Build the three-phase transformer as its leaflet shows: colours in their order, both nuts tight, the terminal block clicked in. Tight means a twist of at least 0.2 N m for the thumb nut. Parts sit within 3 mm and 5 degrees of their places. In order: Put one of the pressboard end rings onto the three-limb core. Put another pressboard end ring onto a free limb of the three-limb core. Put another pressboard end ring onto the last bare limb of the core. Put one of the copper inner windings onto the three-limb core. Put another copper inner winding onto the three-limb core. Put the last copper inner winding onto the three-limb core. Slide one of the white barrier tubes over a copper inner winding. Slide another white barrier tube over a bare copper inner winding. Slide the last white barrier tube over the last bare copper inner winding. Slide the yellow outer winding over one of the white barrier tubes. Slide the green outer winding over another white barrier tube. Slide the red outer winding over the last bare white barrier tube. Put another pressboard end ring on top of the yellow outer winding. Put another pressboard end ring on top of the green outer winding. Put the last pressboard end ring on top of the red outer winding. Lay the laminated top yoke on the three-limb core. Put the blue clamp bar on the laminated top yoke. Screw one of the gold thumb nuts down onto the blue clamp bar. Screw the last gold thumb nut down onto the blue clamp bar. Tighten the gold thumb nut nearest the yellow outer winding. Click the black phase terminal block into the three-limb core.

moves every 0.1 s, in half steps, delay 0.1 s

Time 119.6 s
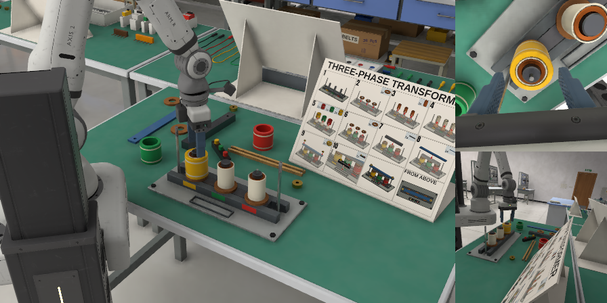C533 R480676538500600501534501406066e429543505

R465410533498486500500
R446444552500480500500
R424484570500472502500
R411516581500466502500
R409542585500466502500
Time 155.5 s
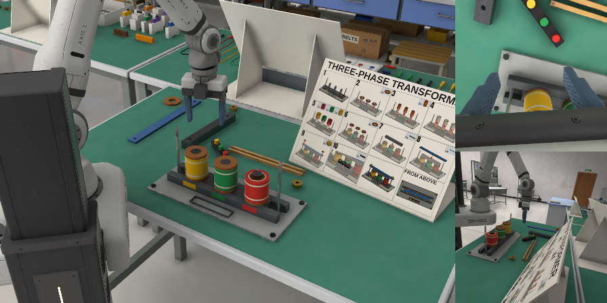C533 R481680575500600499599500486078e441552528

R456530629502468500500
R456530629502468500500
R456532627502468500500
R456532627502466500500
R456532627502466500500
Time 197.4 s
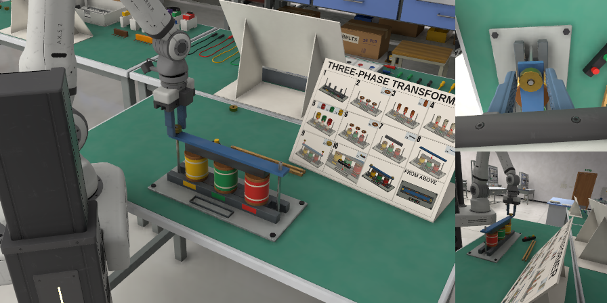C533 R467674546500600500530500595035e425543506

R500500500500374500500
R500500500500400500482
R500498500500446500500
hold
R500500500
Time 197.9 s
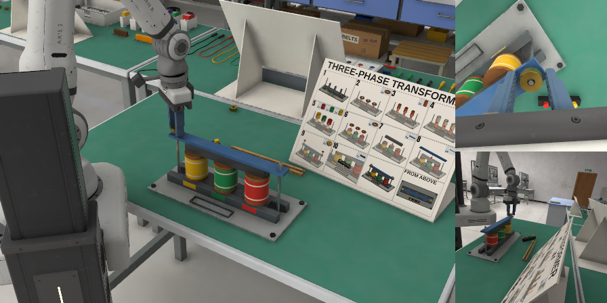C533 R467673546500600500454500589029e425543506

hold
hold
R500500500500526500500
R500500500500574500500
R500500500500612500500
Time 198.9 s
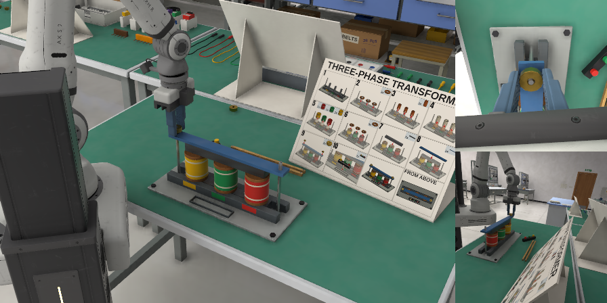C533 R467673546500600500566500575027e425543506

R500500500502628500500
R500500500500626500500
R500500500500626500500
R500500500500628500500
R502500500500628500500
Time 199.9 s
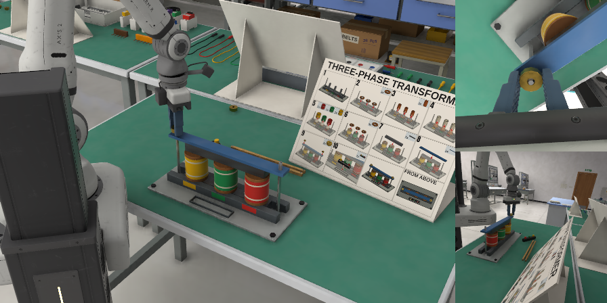C533 R467674546500600500520500402027e425543506

R502500500500626498500
R502500500500626500500
R502500500500628500500
R502500500500628500500
R502500500500628500500
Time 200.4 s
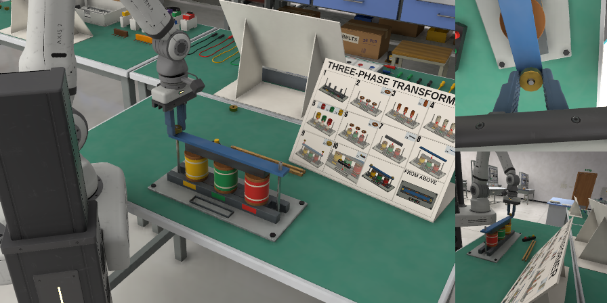C533 R467674546500600500421500438027e425543507

R502500498500626500500
R502500498500626500500
R500500498500626500500
R500500498500600500500
R500500498500554500500
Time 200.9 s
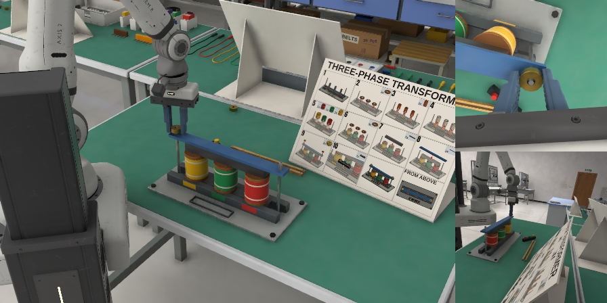C533 R467674546500600501412500548027e425543506

hold
hold
hold
R500500500500500500515
R500500500500500500508
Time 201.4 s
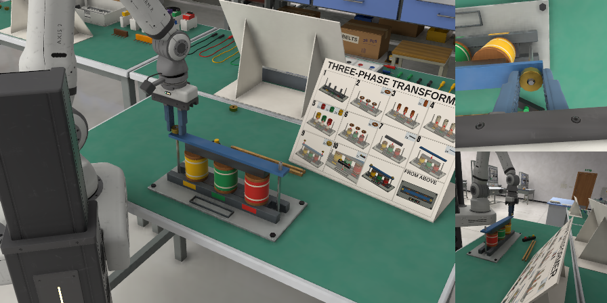C533 R467674546500600501416500554028e425543506

hold
hold
R500500500500472500500
R500500498500426500500
R500500500500388500500
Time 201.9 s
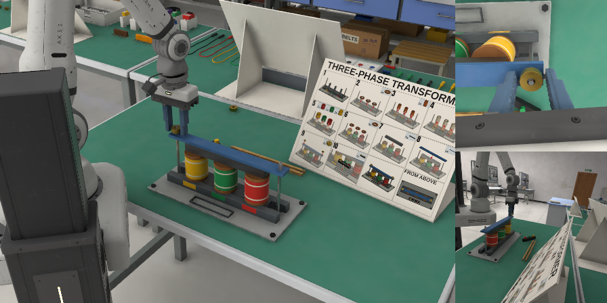C533 R467674546500600501406500535035e425543506

R500500500500376500500
R500500500500374500500
R500500500500374500500
R500500500500372500500
R500500500500372500500
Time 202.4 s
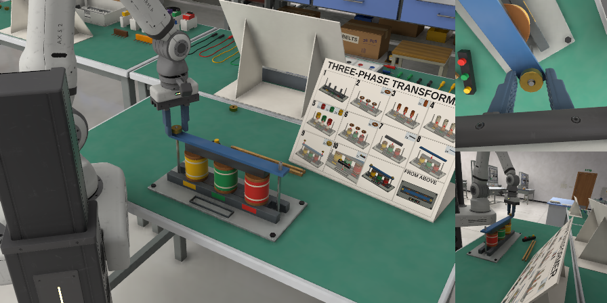C533 R467674546500600500435500424035e425543507

R500500500500372500500
R500500500500374500500
R500500500500374500500
R500500500500374500500
R500500500500374500500
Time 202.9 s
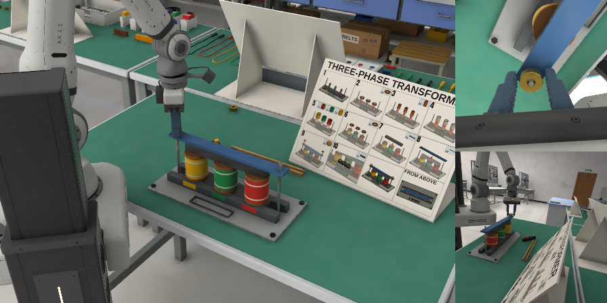C533 R467674546500600501528501404035e425543507

R500500500500372500500
R500500500500372500500
R500498500500374500500
R500498500500374498500
R500500500500374498500
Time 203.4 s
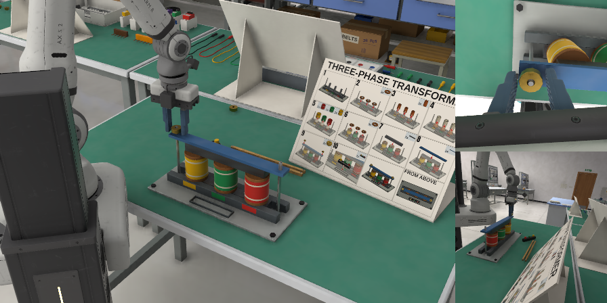C533 R467674546500600501598500482035e425543506

R500500500500372500500
R500500500498372500500
R500500500500374500500
R500500500500374500500
R500500500500374500500
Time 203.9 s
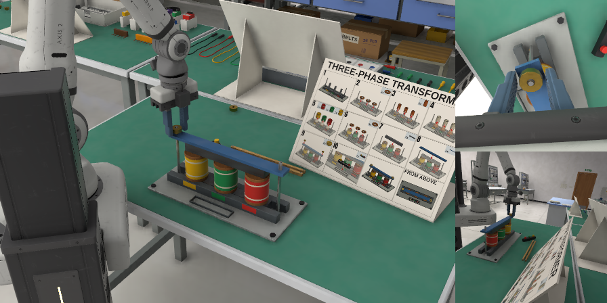C533 R467674546500600500560500580035e425543507

R500500500500372500500
R500500500500374500500
R500500500500374500500
R500500500500400500482
R500500500500446500500
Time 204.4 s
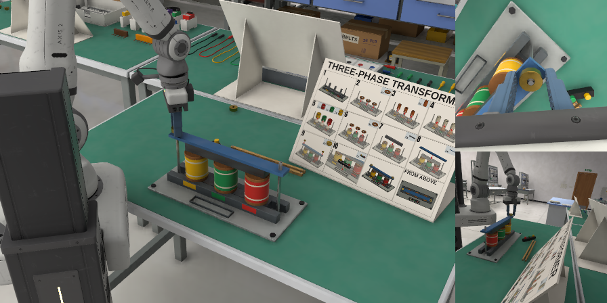C533 R467674546500600500456500590035e425543507

hold
hold
hold
hold
R500498500500526500500
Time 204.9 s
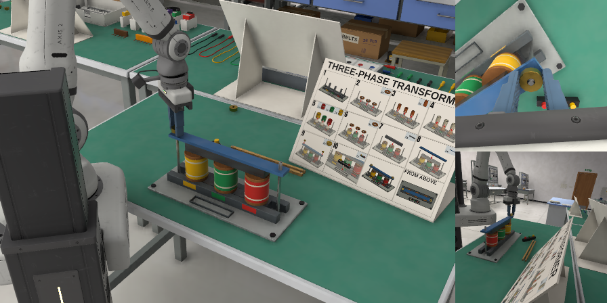C533 R467674546500600500454500589027e425543507

R500498500500574500500
R500500500500612500500
R500500500500624500500
R500500500500626500500
R500500500500626500500
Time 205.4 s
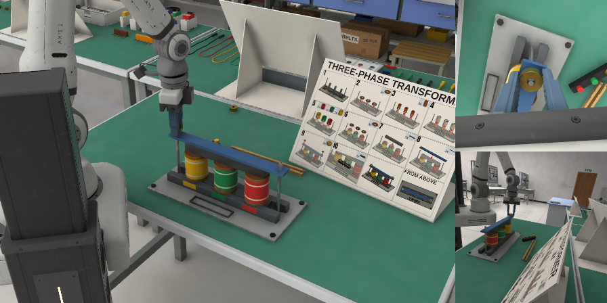C533 R467674546500600500548500588027e425543507

R500500500500628500500
R500500500500628500500
R500498500500628500500
R500498500500626500500
R500500500500626500500
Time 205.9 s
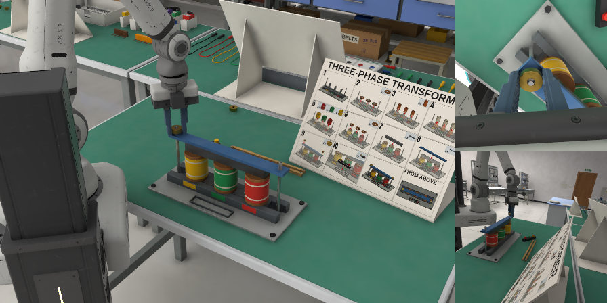C533 R467674546500600500600500507027e425543507

R500500500500626500500
R502500500500628500500
R502500500500628500500
R502500500500628500500
R502500500500626500500
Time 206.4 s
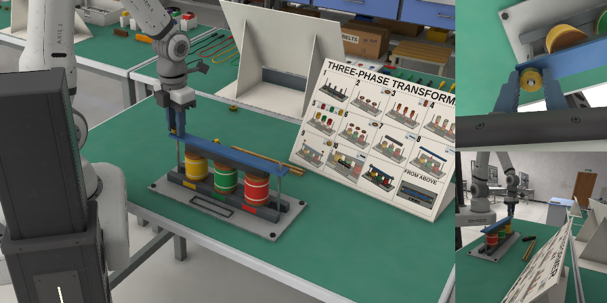C533 R467674546500600501541501409027e425543507

R502500500500626500500
R502500500500626500500
R502500500500628500500
R502500500500628500500
R502500500500626500500
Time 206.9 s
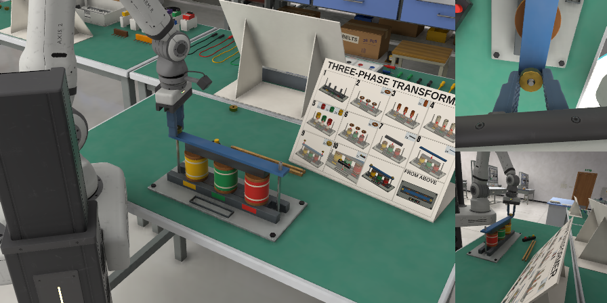C533 R467674546500600500437500423027e425543507

R502500500500626500500
R502500500500626500500
R502500498500628500500
R502500498500628500500
R500500498500628500500
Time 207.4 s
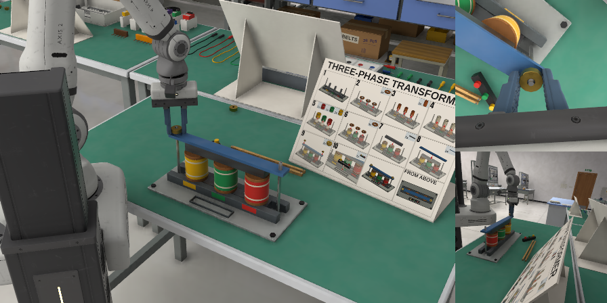C533 R467674546500600500401500511027e425543507

R500498498500600500500
R500498498500552500500
R500498500500516500500
hold
hold
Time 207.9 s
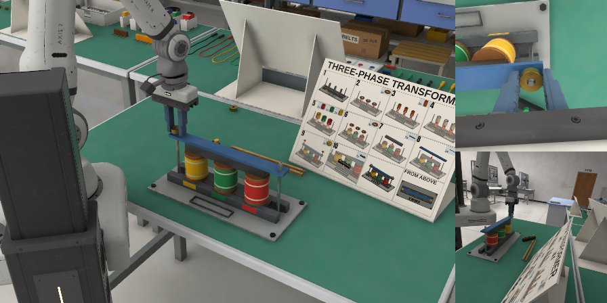C533 R467674546500600500416500554027e425543507

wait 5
R500496500500500500514
R500496500500500500508
hold
hold
R500500500500474500500
R500500498500426500500
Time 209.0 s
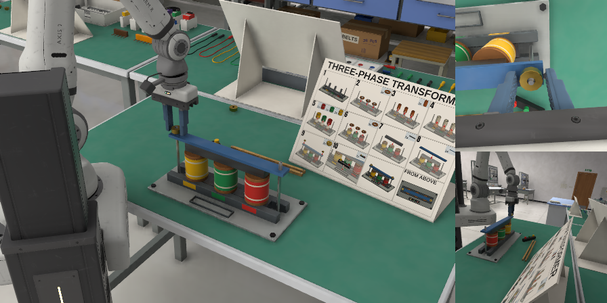C533 R467674546500600500415500553035e425543507

R500500498500388500500
R500500500500374500500
R500500500500374500500
R500500500500374500500
R500500500500374500500
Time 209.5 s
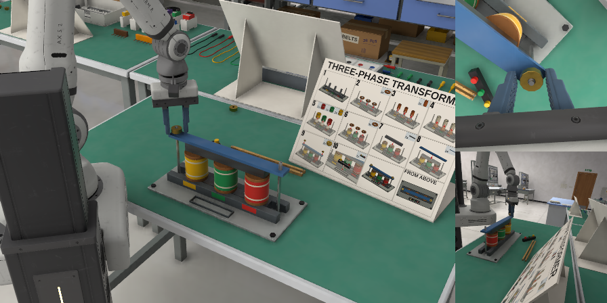C533 R467674546500600501408500460035e425543506

R500500500500372500500
R500500500500372500500
R500500500500374500500
R500500500498374500500
R500500500498374500500
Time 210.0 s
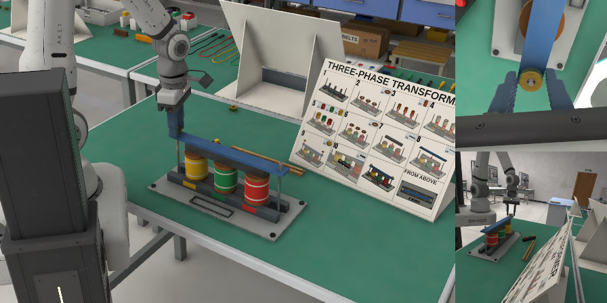C533 R467674546500600501495501400035e425543507

R500500500500372500500
R500500500500372500500
R500500500500374500500
R500500500500374500500
R500500500500374500500
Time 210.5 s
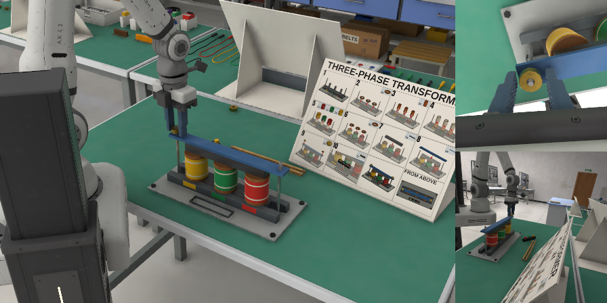C533 R467674546500600500587500451035e425543507

R500500500500374500500
R500498500500372500500
R500498500500372500500
R500500500500374500500
R500500500500374500500
